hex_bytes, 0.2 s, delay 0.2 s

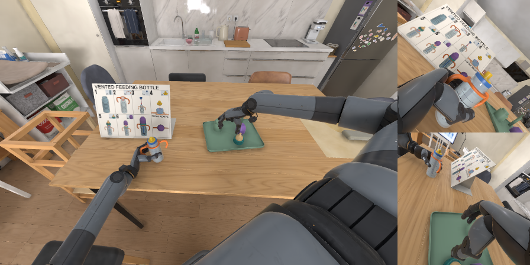R 153 497 531, -1 100 0, -85 -1 52, 69, tips 17 4 123, 27 89 125, 6 89 124, -13 40 66. L -207 551 439, 85 12 51, 51 0 -86, 45, tips 17 -15 124, 26 -76 124, 6 -77 124, -15 -78 121. Head -30 45. Camera 618, 0 70 71, 100 0 0

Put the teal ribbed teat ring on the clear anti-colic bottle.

73670D8597FE7EF798489800800800800800800800800800800800800800800801800800800AFA800800800800800800800800800800800800800800
